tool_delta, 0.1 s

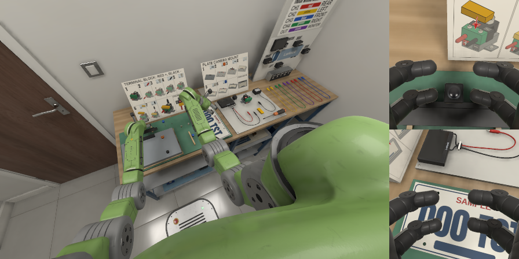R 111 621 611, 57 71 42, 60 0 -80, 29, tips 18 -23 130, 18 23 131, -18 23 130, -18 -23 130. L -373 714 529, -29 70 66, 92 0 40, 37, tips 18 27 130, 18 -26 130, -18 -26 130, -18 27 130. Base. Camera 773, 0 82 57, 100 0 0

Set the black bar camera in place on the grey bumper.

R500501500500500500501t500500500i500500500m500500500r500500500 L489500511500500500501t500501500i500500500m500500500r500500500 B500500500
